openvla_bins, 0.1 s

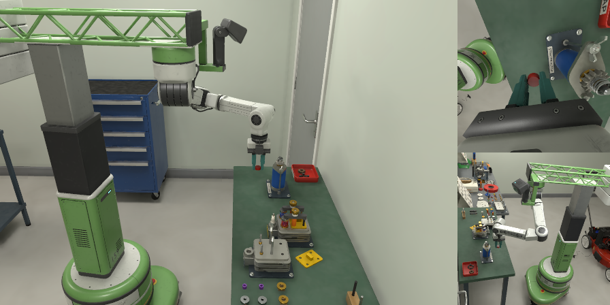R 127 59 1458, 0 90 44, 100 1 -2, 25. Base. Camera 807, 0 -90 -44

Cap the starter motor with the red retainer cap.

140 117 122 128 128 128 0 128 128 128
